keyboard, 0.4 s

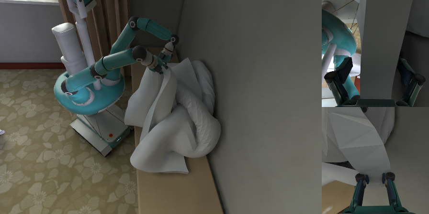R 105 680 766, 65 69 32, 63 -72 28, 22. L 68 842 949, -39 83 -40, 73 1 -68, 96. Camera 1841, 9 80 59, 99 -11 0

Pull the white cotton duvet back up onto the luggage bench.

R> x8 L> f1 s1 x40
